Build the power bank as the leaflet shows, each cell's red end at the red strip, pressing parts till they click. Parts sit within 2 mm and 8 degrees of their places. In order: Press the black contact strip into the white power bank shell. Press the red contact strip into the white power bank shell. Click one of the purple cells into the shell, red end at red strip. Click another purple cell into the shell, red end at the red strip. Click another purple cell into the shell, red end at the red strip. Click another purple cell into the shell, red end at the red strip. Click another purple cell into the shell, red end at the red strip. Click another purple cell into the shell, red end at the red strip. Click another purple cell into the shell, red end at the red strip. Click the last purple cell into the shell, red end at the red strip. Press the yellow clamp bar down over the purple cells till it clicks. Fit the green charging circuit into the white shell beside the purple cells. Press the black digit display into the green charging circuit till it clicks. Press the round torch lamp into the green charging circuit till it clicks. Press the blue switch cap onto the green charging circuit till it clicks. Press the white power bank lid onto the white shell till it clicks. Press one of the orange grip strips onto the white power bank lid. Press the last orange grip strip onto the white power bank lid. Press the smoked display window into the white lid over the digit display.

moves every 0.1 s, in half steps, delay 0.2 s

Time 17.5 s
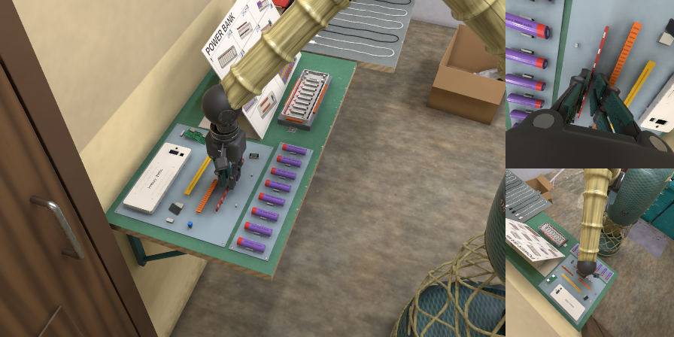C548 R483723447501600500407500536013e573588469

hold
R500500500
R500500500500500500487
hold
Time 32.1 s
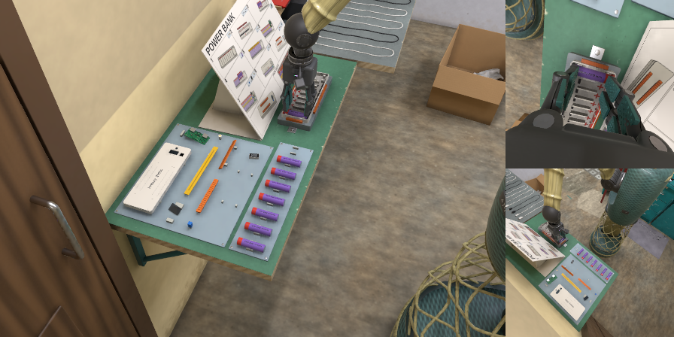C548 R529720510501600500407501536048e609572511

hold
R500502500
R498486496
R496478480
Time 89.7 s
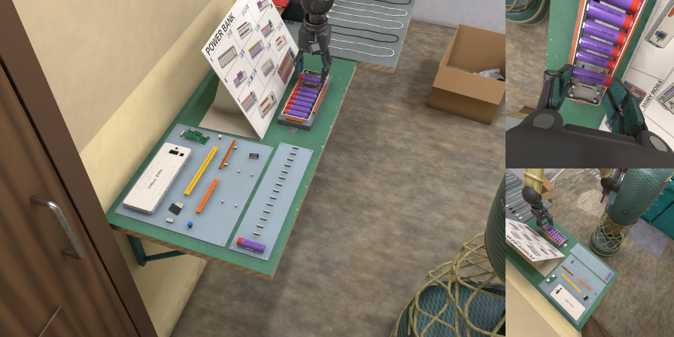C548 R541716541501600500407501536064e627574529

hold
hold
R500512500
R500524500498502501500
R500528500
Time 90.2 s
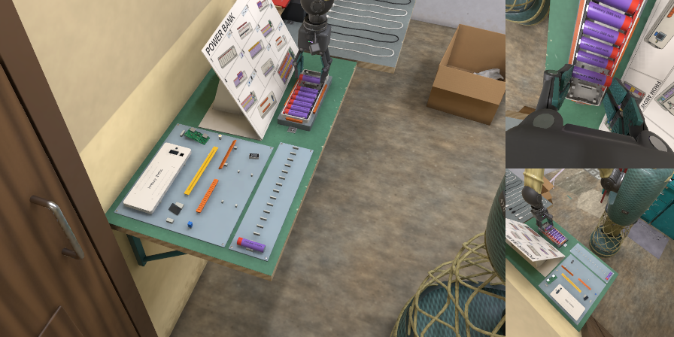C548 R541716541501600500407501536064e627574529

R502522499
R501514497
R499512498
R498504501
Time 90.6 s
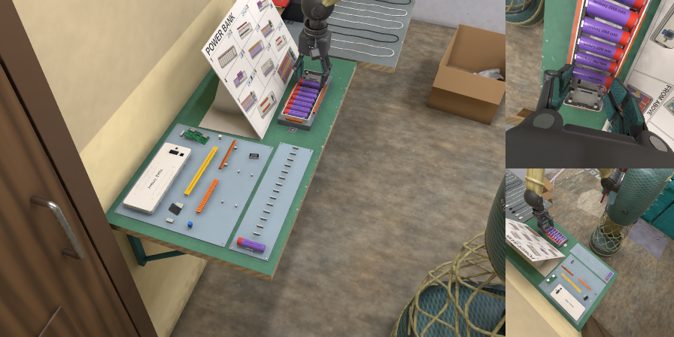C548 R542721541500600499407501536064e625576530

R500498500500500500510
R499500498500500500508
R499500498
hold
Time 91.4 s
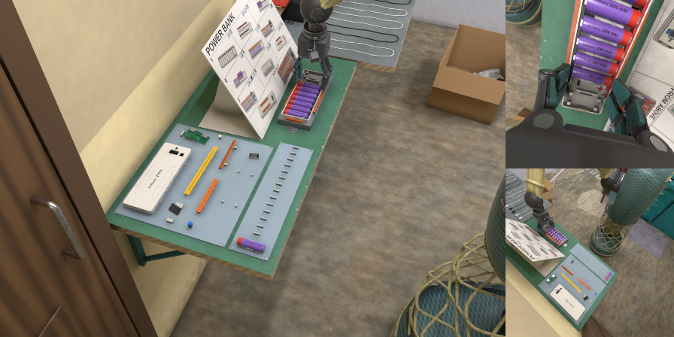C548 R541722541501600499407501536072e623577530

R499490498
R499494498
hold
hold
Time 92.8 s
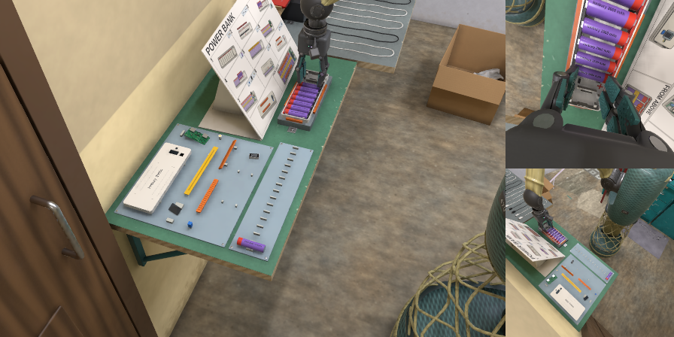C548 R541720541501600499407501536048e625576530

R500520500
hold
hold
R502502499
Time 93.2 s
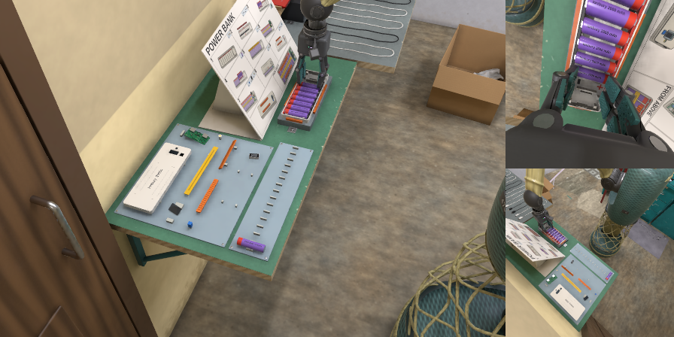C548 R541720541501600499407501536048e624576531

R500486496
R494476479
R488476455502500499528
R480486430
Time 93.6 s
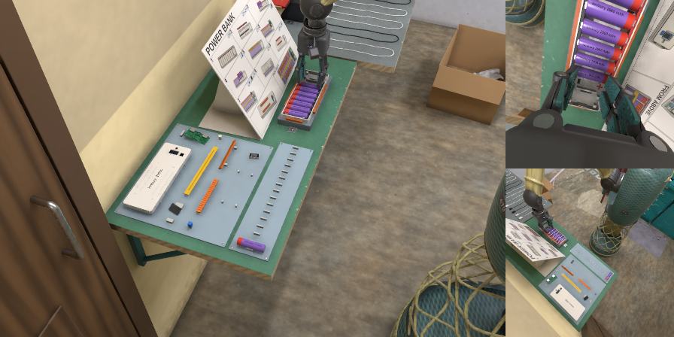C548 R541719540501600499407501536048e625576530

R471494414
R468498405
R468498396
R468500394
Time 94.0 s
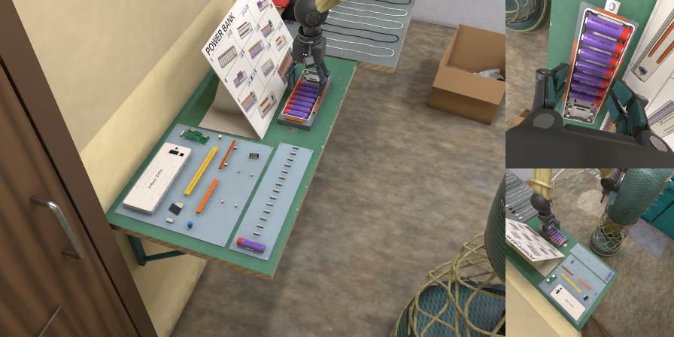C548 R536716525501600500407501536076e620572521

R468500394
R466500395498498501500
R466498397
R466498397
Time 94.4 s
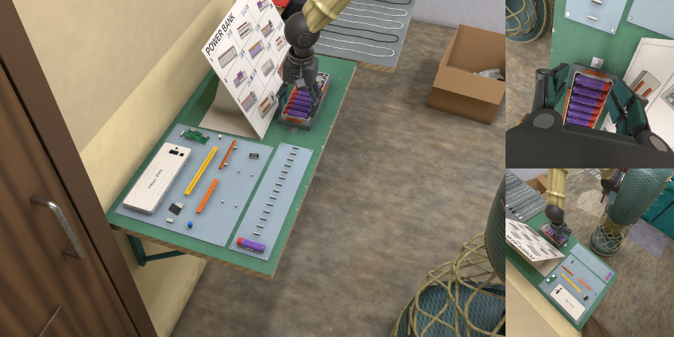C548 R528716502502600500407501536076e611570508

R468500394
R468500394
R468498396
R466498397
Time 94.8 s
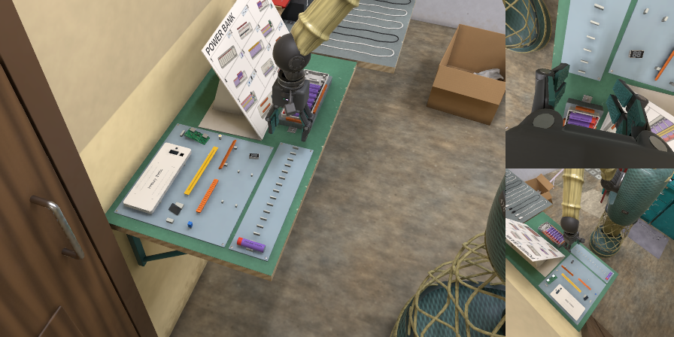C548 R521716479501600500407501536076e602570494

R466500397
R466500397
R468498396
R468498396
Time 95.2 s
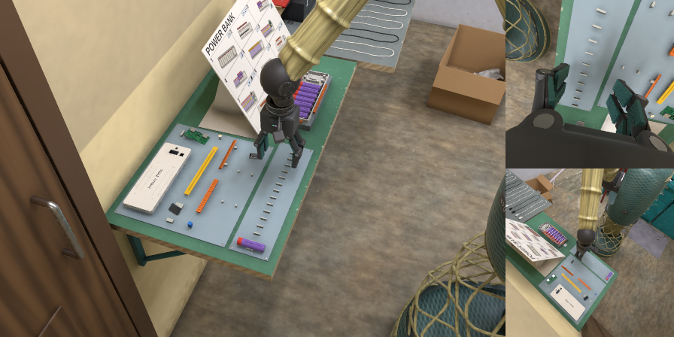C548 R513716456501600500407501536076e594571480

R466500397501498502500
R466500397
R468500396
R471500402
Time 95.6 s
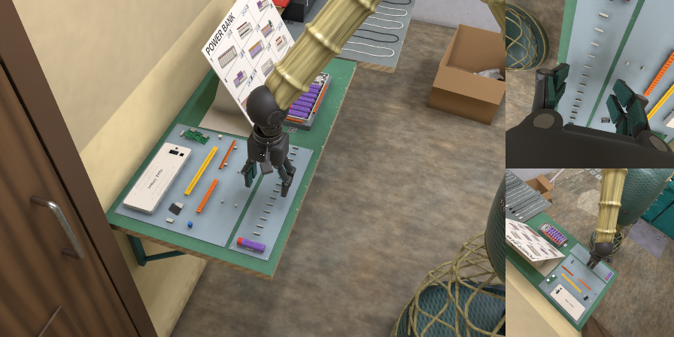C548 R506716434501600501406500535076e588574465

R471502408
R475508424
R481514438
R489520463
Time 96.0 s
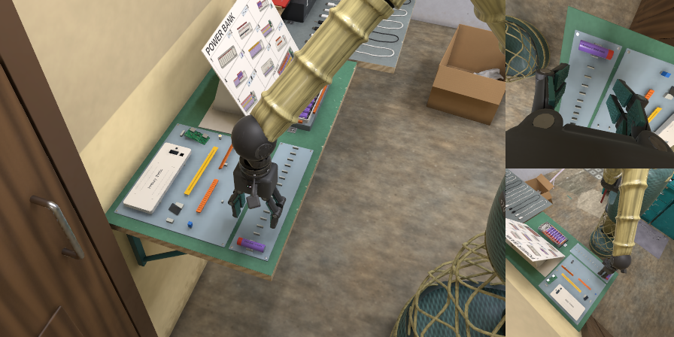C548 R499716413501600501406500535076e583579450

R496520484
R498512496498500501500
hold
R500500500
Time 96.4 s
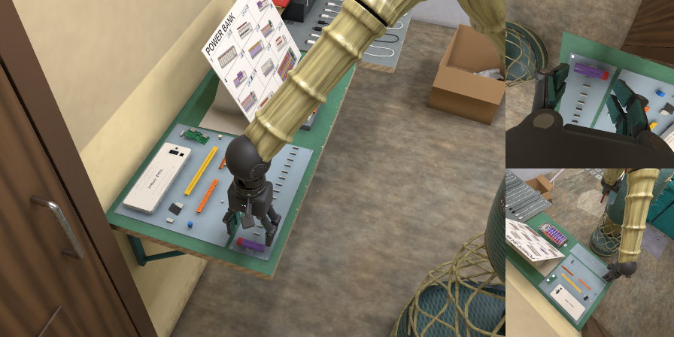C548 R497720406501600501406500535076e579583444

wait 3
R501500502
hold
R501500502
hold
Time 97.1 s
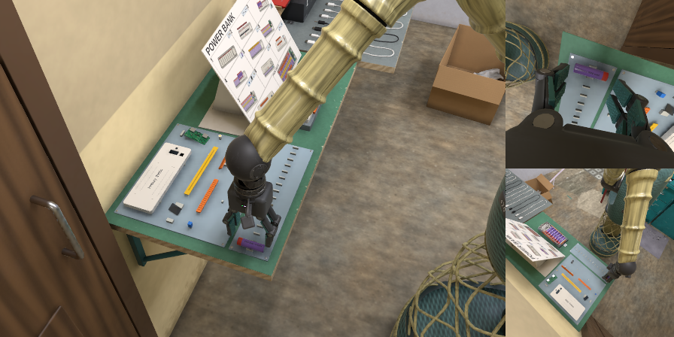C548 R497720406501600500406500535076e579583445

hold
hold
R501512497
R501524497
R502526499
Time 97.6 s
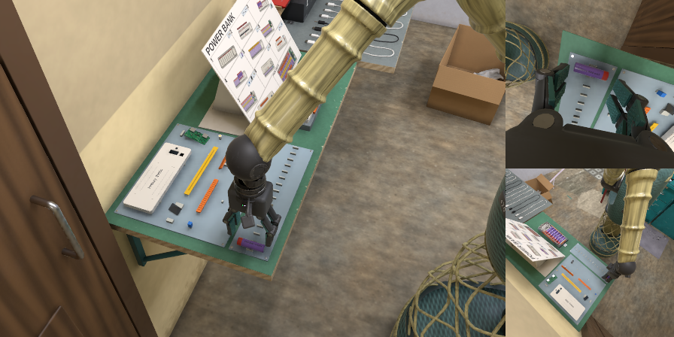C548 R497720406500600500406500535076e579583445

R500520500
R500512500
R500508500
hold
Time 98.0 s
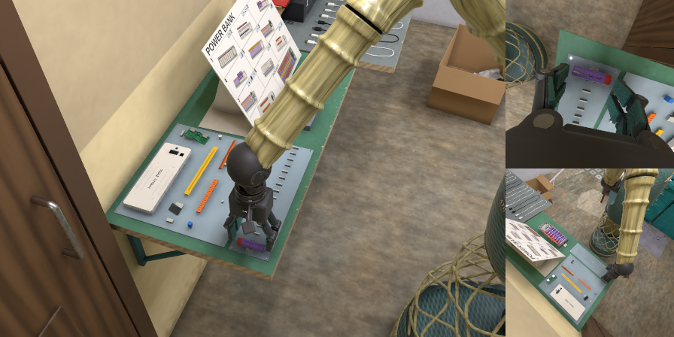C548 R497725406501600500406500535076e576586444

R502502499
R502500499500500500481
hold
hold
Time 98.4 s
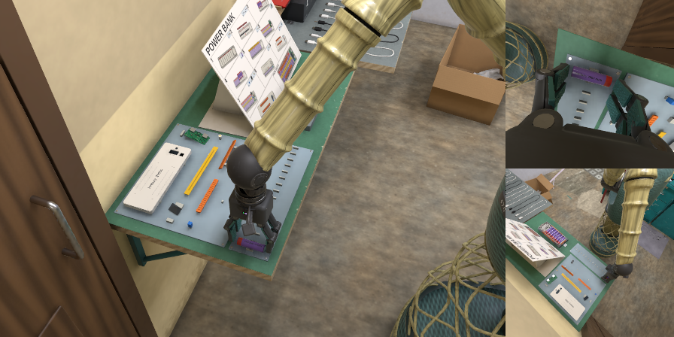C548 R497726406501600500406500535076e576586444

hold
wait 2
R500490500500500500490
R500478500
R502462504
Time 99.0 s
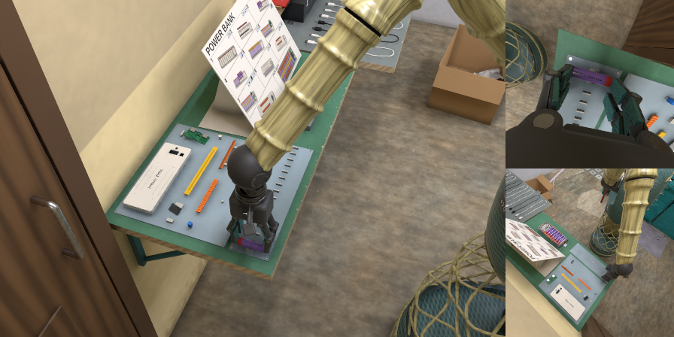C548 R497726406501600500406500535064e576586444

R505452511
R513452538
R522462569
R529478592
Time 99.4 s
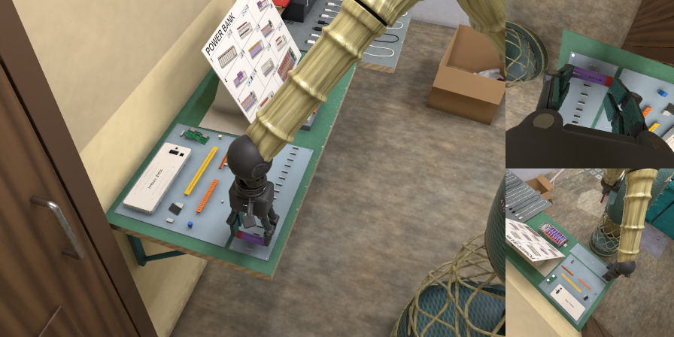C548 R498719407500600500406500535064e580582446

R531492602
R533498601
R533498601
R533498601
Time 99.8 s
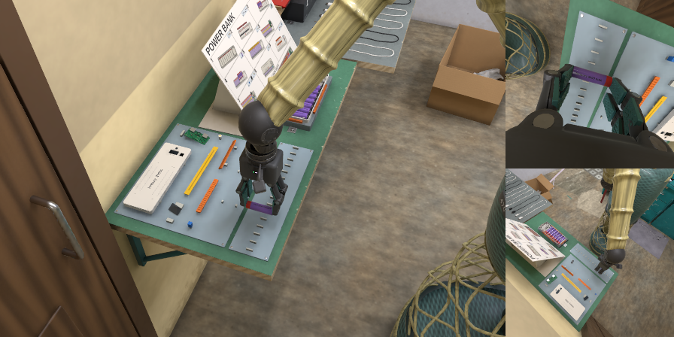C548 R504714425500600500406500535064e586575459

R533500601e528484553
R531500602502502499500e531486554
R533498601e529488561
R534498603e532490563
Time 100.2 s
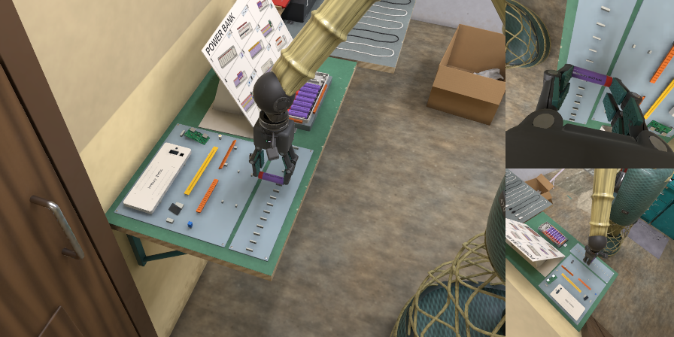C548 R511714448500600499406501535064e592571473

R531498602e532492563
R530500600e532496563
R533498601e536496561
R533498601e537498558
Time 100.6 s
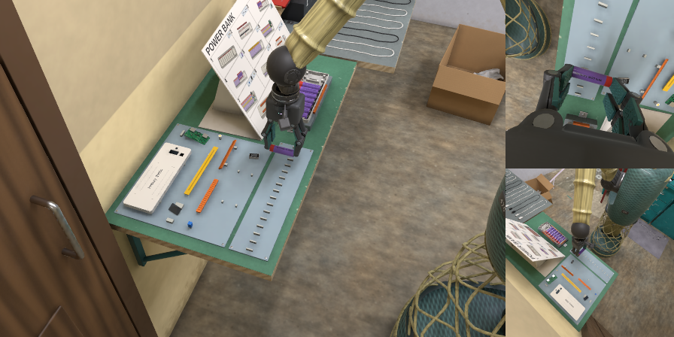C548 R517714467501600500407501536064e600569488

R533498601e538500560
R533498601e537502558
R531500602e539504558
R532498604e539506558
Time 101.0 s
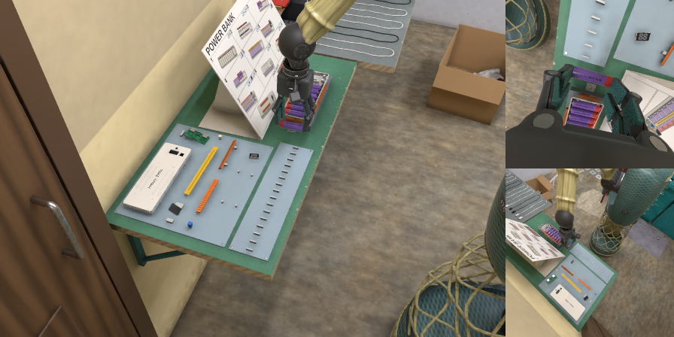C548 R526714492501600499407501536064e608569502

R534498603e540506555
R533498601e541508552
R532498599e538512551
R529498596e538512549
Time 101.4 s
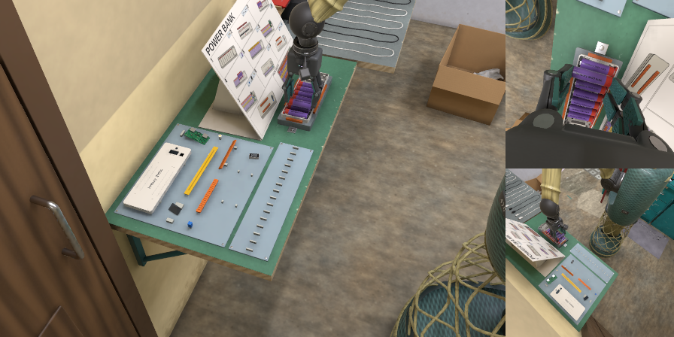C548 R533714515501600499407501536064e617570516

R528498590e535512544
R525500576e528512536
R519502562500502500500e520512528
R513506542e509510518
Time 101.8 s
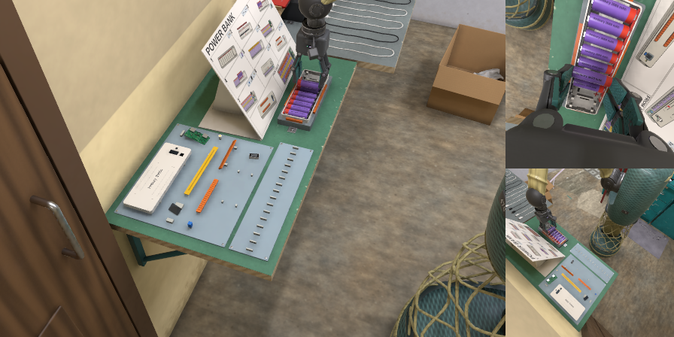C548 R540714535501600499407501535064e626573528

R508508525e502508510
R502504510502500499500e499502503
hold
R499498498
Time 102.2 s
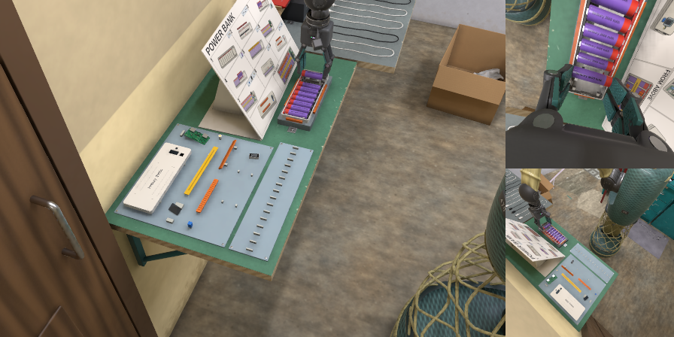C548 R543716546501600499407501536064e630575533

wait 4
R499498498
hold
hold
R501510497
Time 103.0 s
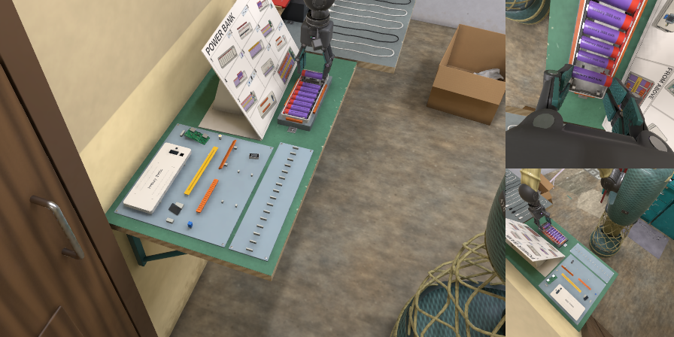C548 R543716546501600499407501536064e630576533

R501522497500498500500
R499526498
R499522498
R499512498
